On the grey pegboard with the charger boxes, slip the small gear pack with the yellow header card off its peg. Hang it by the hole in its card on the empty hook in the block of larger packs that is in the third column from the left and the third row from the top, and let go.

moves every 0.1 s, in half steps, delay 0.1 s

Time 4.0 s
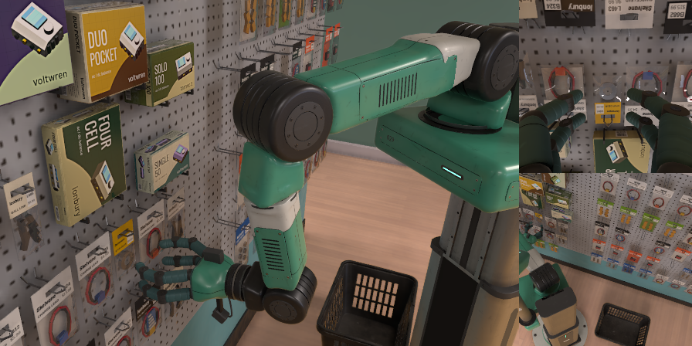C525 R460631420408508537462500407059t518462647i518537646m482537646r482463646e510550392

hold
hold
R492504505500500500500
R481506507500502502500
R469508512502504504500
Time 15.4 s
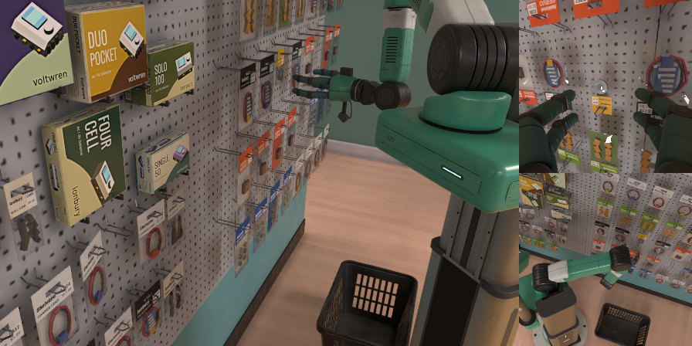C525 R538583569423504564436500423079t518452647i518548647m482548647r482452646e586505536

hold
hold
hold
hold
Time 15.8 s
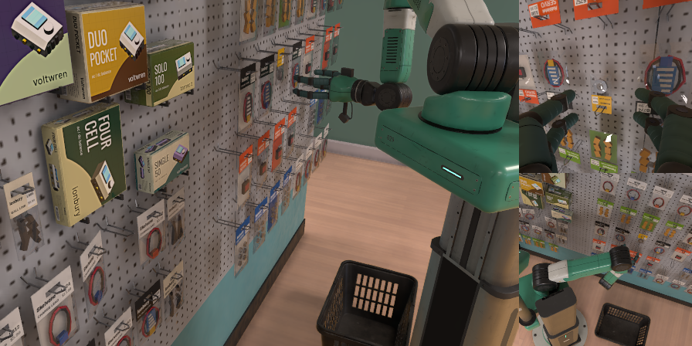C525 R538583568423504564436500423079t518452647i518548647m482548647r482452646e586505536

hold
hold
hold
hold
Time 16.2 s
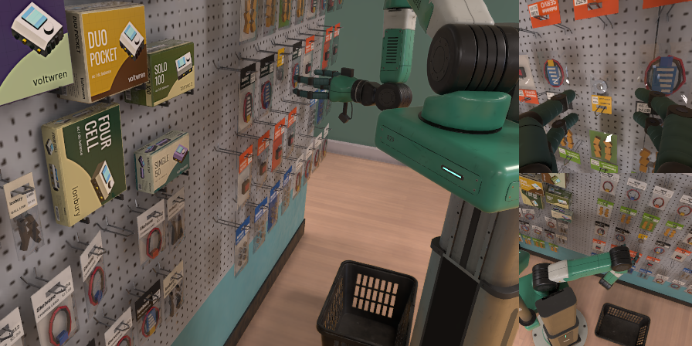C525 R538583568423504564436500423079t518452647i518548647m482548647r482452646e586505536

hold
hold
hold
hold
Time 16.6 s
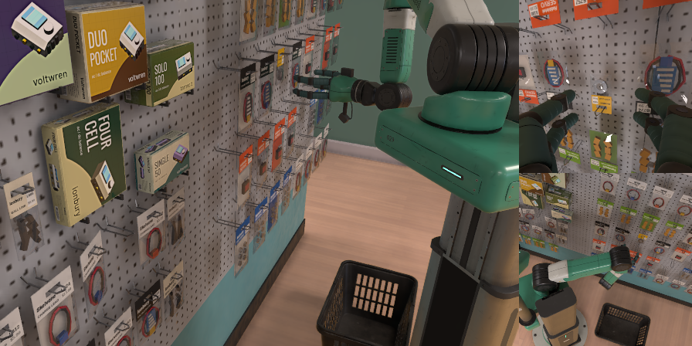C525 R538583568423504564436500423079t518452647i518548647m482548647r482452646e586505536

done
